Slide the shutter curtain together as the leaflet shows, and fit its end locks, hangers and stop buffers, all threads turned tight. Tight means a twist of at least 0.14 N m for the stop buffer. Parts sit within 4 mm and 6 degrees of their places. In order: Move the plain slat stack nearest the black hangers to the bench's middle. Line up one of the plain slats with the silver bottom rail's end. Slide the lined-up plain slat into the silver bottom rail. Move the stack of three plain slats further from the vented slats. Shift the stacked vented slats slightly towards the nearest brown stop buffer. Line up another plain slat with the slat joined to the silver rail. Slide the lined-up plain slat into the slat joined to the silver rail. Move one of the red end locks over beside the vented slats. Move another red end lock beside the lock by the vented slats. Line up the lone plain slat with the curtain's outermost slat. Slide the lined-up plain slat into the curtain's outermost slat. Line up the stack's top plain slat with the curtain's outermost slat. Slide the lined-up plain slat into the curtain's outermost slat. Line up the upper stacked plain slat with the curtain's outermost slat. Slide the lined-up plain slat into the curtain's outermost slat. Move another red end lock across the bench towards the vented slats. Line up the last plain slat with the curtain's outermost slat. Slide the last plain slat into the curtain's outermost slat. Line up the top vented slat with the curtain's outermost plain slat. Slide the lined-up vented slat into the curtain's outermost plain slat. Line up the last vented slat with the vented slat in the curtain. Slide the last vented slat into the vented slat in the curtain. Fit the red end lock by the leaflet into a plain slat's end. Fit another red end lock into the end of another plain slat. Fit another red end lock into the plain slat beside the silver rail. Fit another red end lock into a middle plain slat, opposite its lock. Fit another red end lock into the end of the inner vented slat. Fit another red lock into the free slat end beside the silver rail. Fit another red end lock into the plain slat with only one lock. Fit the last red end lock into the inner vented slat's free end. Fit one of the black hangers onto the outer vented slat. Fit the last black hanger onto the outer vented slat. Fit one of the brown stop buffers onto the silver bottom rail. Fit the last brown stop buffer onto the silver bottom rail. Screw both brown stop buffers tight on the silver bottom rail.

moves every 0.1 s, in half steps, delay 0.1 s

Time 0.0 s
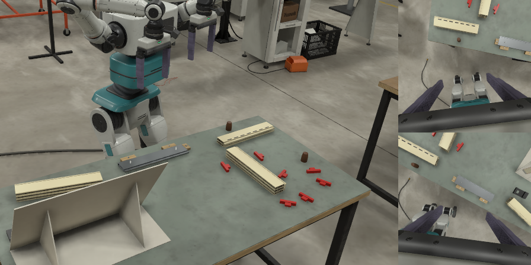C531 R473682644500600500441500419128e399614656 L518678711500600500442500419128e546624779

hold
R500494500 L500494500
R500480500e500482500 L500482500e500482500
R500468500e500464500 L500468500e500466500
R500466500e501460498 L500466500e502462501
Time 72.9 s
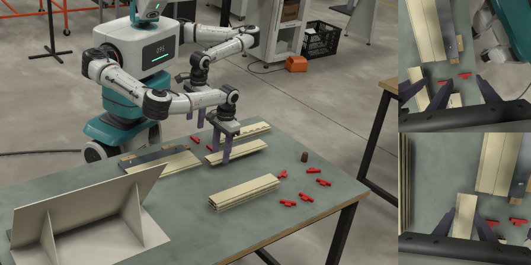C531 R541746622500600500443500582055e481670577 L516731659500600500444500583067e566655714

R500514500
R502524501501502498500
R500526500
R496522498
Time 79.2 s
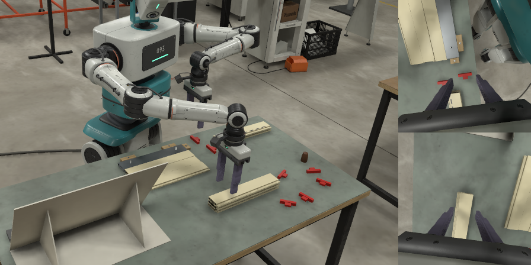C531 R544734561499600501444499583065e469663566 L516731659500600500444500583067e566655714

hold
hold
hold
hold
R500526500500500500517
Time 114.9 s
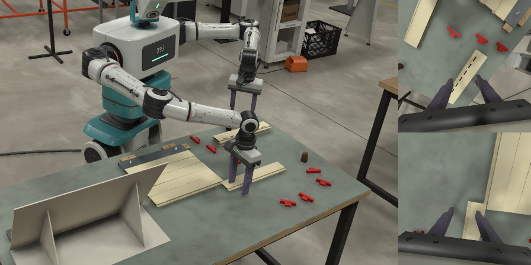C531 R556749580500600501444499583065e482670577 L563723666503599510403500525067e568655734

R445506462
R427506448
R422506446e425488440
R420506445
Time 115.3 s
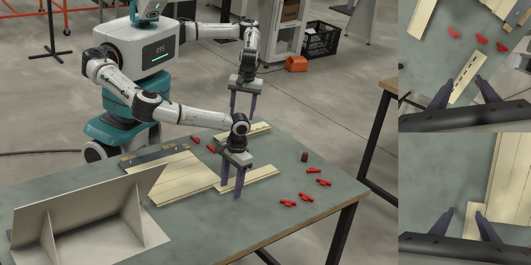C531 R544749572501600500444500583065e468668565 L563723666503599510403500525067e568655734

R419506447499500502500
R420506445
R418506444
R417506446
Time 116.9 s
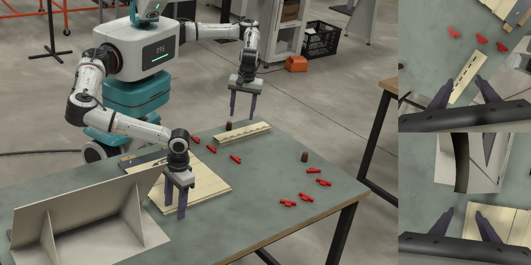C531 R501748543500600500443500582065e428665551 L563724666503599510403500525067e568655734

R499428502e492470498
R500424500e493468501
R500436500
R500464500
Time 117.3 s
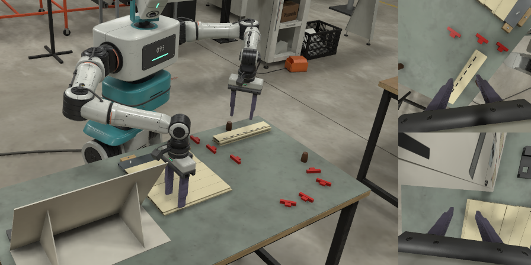C531 R501734543500600500443500582065e426659551 L563724666503599510403500525067e568655734

hold
hold
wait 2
B500500501
B498500509
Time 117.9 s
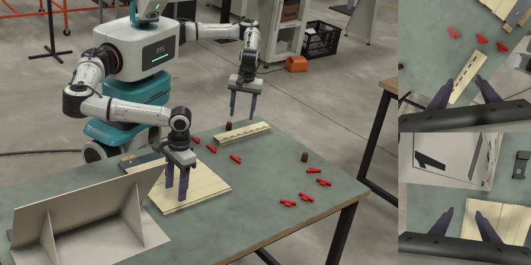C531 R501731543500600500443500582065e426659551 L563723666503599510403500525067e568655735

B495500523
R502498501 L501500503 B492500540
R503498504 B490500553
L501500503 B488499563
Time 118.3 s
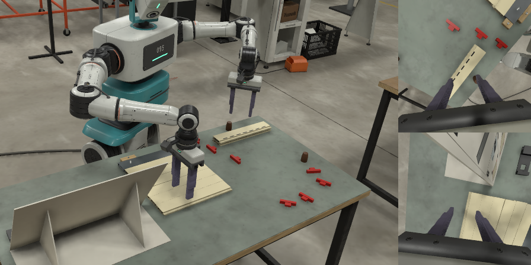C531 R511731550500600500436500577065e439659551 L562723678502599510401500517067e559655749

R502500501 B487499567
B487499567
B488499562
B490499553
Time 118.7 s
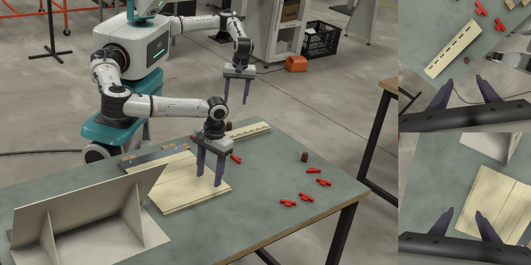C531 R532731568500600500422500563065e461659555 L556723704500599510400500497067e539655773

B493500540
B496500524
R500500497
R497500497 L502500496
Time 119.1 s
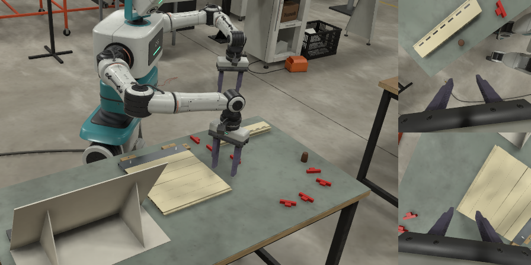C531 R542731579500600500416500554065e470659558 L552723717499599510401500486067e530655782

R497502497
L500500500
hold
hold
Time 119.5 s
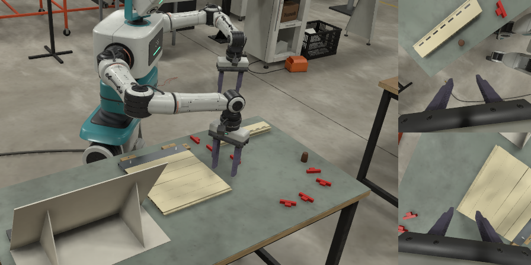C531 R541731579500600500416500554065e469659557 L552723716499599510401500487067e530655781

hold
R505502539500506500517
R509506580500510500500
R513508609500512500500
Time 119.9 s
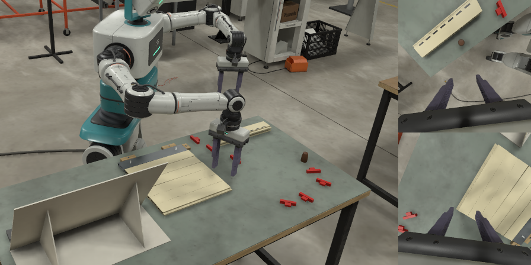C531 R542731584500600500418500557066e473659559 L552723716499599510401500487067e530655781

R515510620500516500500
R514510626500518500500
R514508628500516500500e566494548
R514508628502516499500
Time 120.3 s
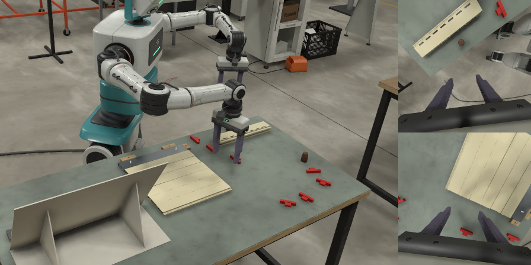C531 R545733607500600499424500565082e483659565 L552723716499599510401500487067e530655781

R514508628502518499500
R513510627503518500500
R514510626501516502500
R514510626500516500500
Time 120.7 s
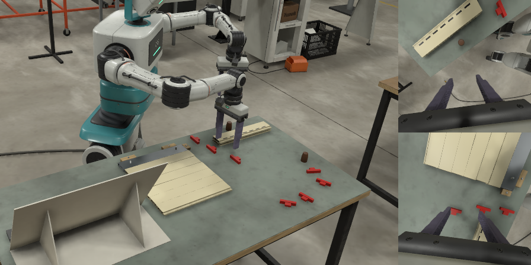C531 R548735638500600500434500575082e502660584 L552723716499599510401500487067e530655781

R512508620502516499500
R511506597502512499500
R510504571502508499500
R505502539502506499500
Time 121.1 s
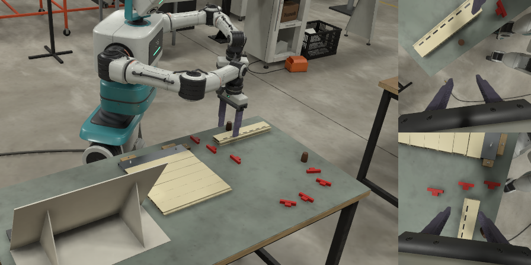C531 R551737662499600499442500582082e511662601 L552723716499599510401500487067e530655781

hold
R500500500
hold
R500504500
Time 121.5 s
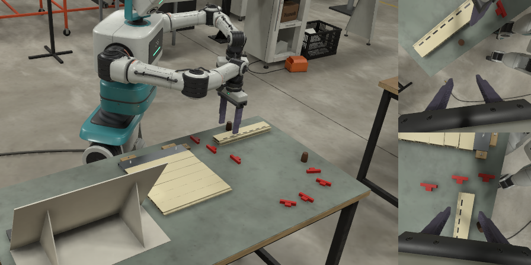C531 R551737665500600500444500583082e511662602 L552723716499599510401500487067e530655781

R502526499
R502548499
R500554500
R500546500
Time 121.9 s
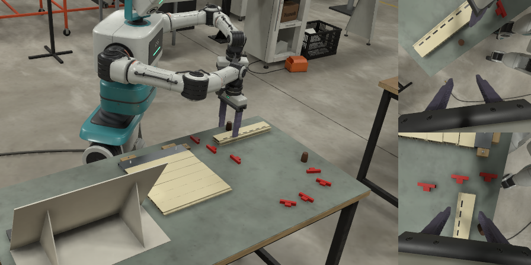C531 R551744665499600500444500583082e511666603 L552723716499599510401500487067e530655781

R500526500
hold
hold
hold
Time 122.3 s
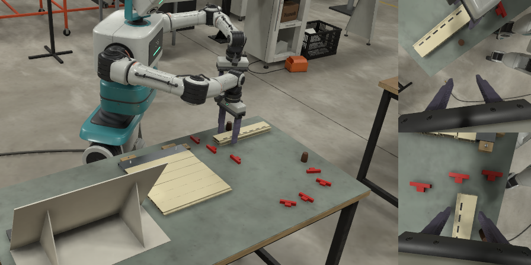C531 R551749665500600500444500583082e511668603 L552723716499599510401500487067e530655781

R502500499499498498462
hold
R500500500500500500500
hold
hold
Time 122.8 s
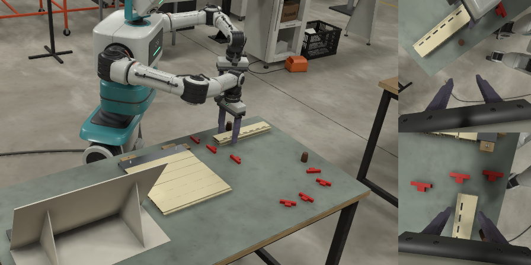C531 R551749665500600500443500582070e511668603 L552723716499599510401500487067e530655781

hold
R499494498
R501464492
R506436479
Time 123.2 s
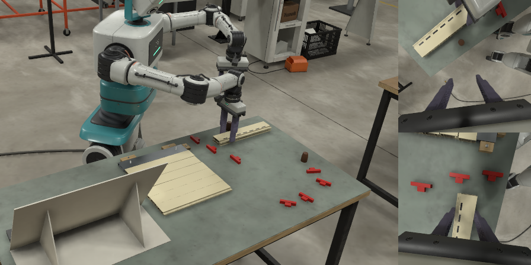C531 R551748665500600499444500583055e511666602 L552723716499599510401500487067e530655781

R514442440
R521466399
R525486377
R527496373
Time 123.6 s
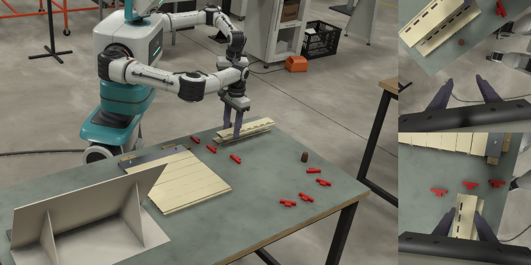C531 R554737649500600500443500582055e505662589 L552723716499599510401500487067e530655781

R525500374
R525500374
R527500373
R527500373
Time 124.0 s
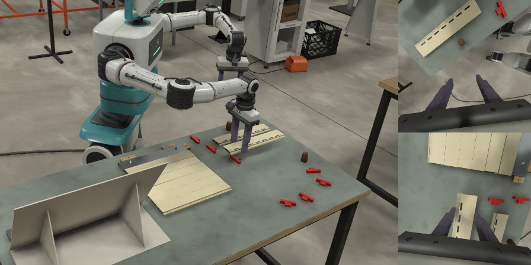C531 R560737621500600500443500582055e497662578 L552723716499599510401500487067e530655781

R527500373
R525502377
R521514391
R518528412
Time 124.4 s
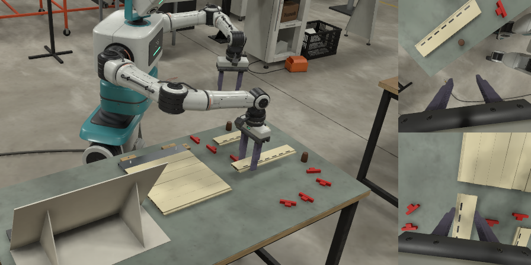C531 R565738594499600500444499583055e493664574 L552723716499599510401500487067e530655781

R512538450
R505540482
R503526497
hold
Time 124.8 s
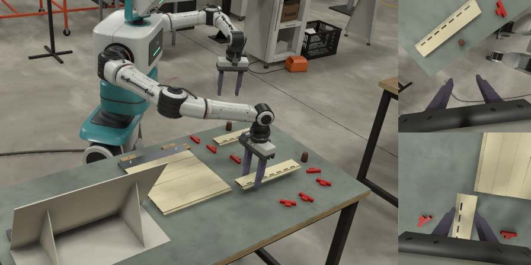C531 R567746584499600500444500583055e494667575 L552723716499599510401500487067e530655781

hold
R501498502502500499500
hold
R500502500
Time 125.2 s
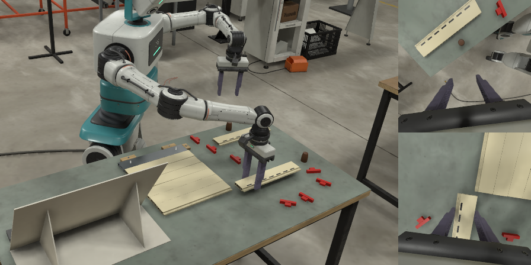C531 R568746584500600500444500583055e494667575 L552723716499599510401500487067e530655781

R498514501
R498524501
R500526500
R499520498
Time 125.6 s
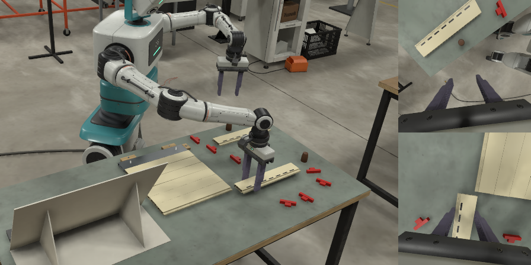C531 R567749584500600500444500583055e494669575 L552723716499599510401500487067e530655781

R490510495
R484504490
R476502484e476492479
R470502478
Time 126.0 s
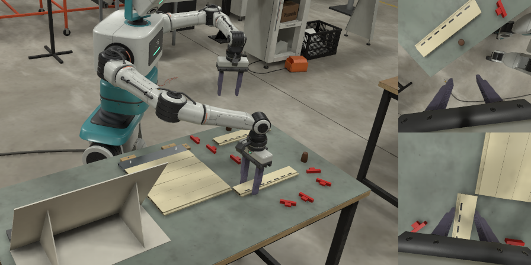C531 R565752582500600500444500583055e491669572 L552723716499599510401500487067e530655781

R466502477
R466502479
R478502484
hold
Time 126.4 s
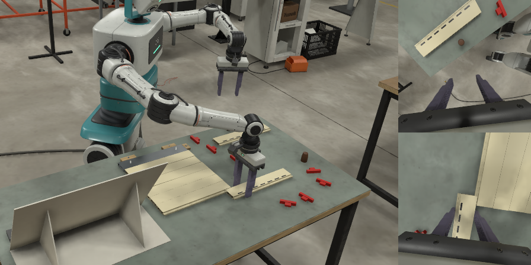C531 R558752578500600500444500583055e485668567 L552724716499599510401500487067e530654781

hold
hold
R501502502500500500510
hold
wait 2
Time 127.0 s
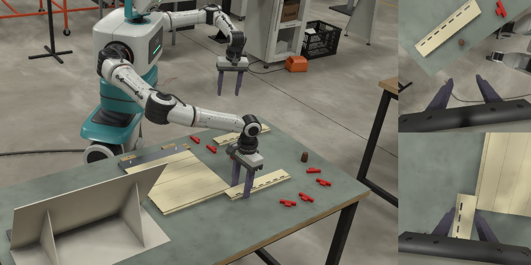C531 R558752577500600500444500583055e485668567 L552723716499599510401500487067e530654781

R500502500
hold
R500492500
R500478500
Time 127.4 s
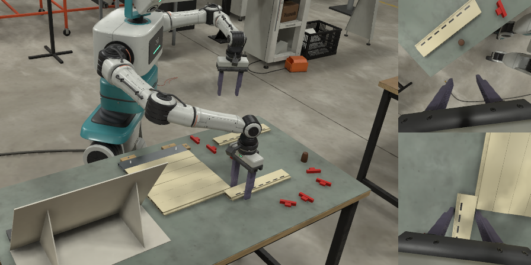C531 R558752577500600500444500583065e485668567 L552723716499599510401500487067e530654781

R506478492
R517490474
R522502467
R519504473
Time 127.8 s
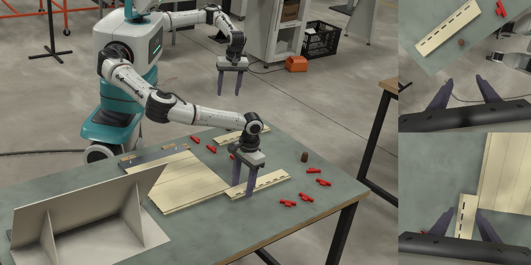C531 R560749574500600500444500583065e487668569 L552723716499599510401500487067e530654781

R512504484
R506506492
R485506486
R455506467
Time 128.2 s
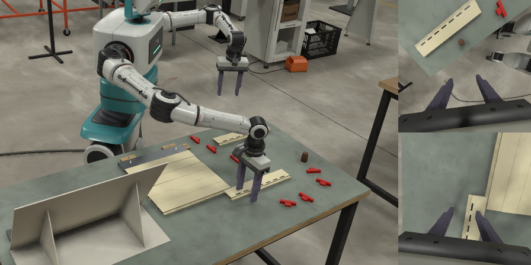C531 R562749571500600500443500582065e487668569 L552723716499599510401500487067e530654781

R430506450500500500500
R417506442
R413506440
R412506442
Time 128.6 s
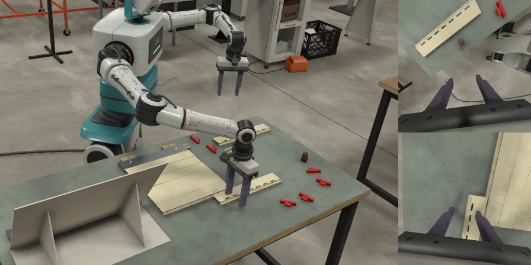C531 R548749561501600500444500583065e471667559 L552723716499599510401500487067e530654781

R412506442
R413506440
R412506442
R410506443
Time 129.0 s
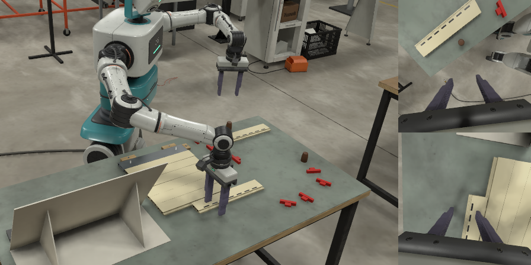C531 R532749550501600501444500583065e458666554 L552723716499599510401500487067e530654781

R416506446
R427506453498498501500
R447506467
R473506484
